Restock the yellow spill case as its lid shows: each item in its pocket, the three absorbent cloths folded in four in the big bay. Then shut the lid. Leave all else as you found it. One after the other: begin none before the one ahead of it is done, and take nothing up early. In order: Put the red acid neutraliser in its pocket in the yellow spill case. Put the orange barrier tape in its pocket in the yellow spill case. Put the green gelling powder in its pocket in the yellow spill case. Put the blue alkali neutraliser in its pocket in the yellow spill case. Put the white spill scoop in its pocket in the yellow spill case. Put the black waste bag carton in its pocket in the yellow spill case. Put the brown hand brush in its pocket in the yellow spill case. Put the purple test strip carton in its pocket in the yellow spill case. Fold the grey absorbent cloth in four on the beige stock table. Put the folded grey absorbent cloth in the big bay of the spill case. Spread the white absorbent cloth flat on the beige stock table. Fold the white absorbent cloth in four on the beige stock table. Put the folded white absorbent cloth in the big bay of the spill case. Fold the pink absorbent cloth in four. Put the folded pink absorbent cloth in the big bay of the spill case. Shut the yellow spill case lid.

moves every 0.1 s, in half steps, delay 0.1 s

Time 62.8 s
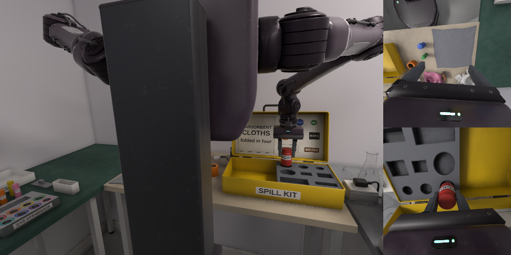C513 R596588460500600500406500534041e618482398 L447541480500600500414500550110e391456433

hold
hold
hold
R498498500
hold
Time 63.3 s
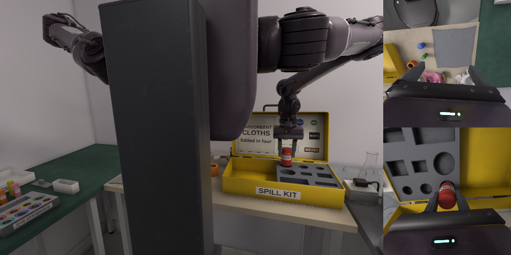C513 R596588460500600500406500534041e618482398 L447541480500600500414500550110e391456433

hold
hold
R500500496
R500502494
R498504494
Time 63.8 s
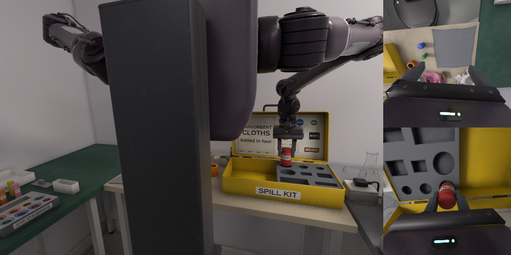C513 R596588460500600500406500534041e618482398 L447541480500600500414500550110e391456433

R498508496
R500510496
R500510496
R500508496
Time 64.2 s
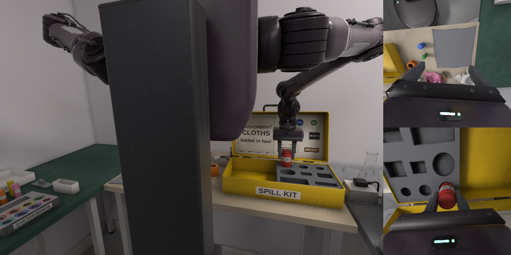C513 R596590459500600500406500534041e618483398 L447541480500600500414500550110e391456433

R500508498
R500508498
R498510498
R498510498
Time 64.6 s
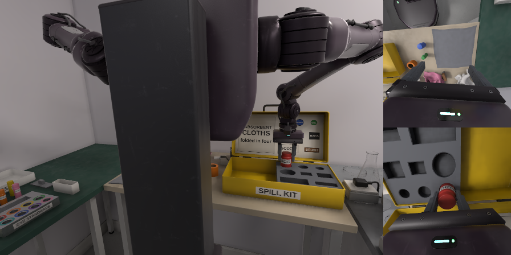C513 R596592459500600500406500534041e618484399 L447541480500600500414500550110e391456433

R500510498
R500508498
R500498498
hold
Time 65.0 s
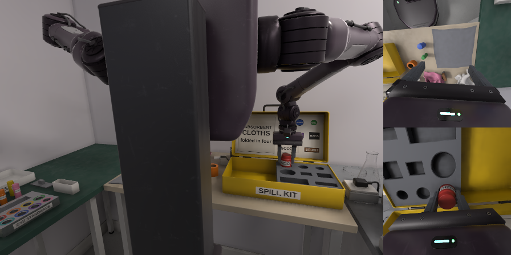C513 R596594459500600500406500534041e617485400 L447541480500600500414500550110e391456433

hold
hold
hold
hold
R500498498500500500525
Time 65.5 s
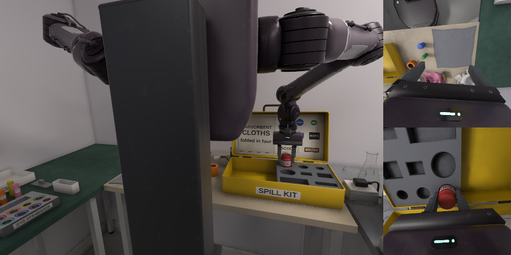C513 R596594459500600500406500534040e617485399 L447541480500600500414500550110e391456433

hold
hold
hold
hold
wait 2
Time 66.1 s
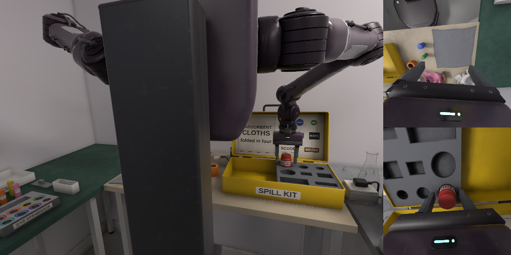C513 R596594459500600500406500534066e617485399 L447541480500600500414500550110e391456433

hold
R500472498500500500514
R496446498500498500500
R476434500500492500500
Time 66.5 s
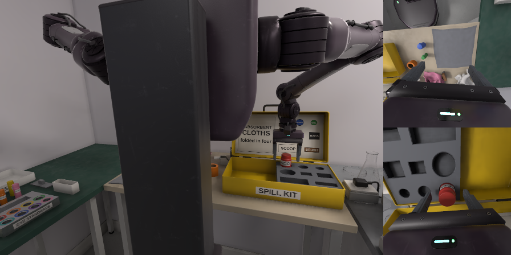C513 R596590459500600500406500534079e618484399 L447541480500600500414500550110e391456433

R454436503500486500500
R426460509500478500500e478478532
R406486511500472500500e465490552
R398498511498468500500e459496559
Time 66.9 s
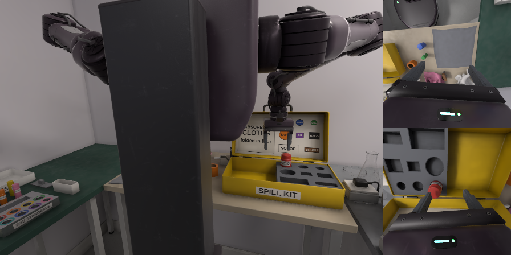C513 R583579461500600500402500521079e616479400 L447541480500600500414500550110e391456433

R398500513500468500500e457500557
R398500511500470500500e449500559
R400498511500468502500e445502557
R402500517500468502500e437502557
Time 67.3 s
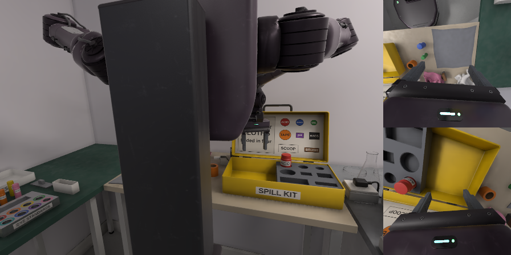C513 R560580464500600500400500497079e606478413 L447541480500600500414500550110e391456433

R404506525500468500500
R406512533500468500500
R409516539502470500500
R413516543502470502500e409512545
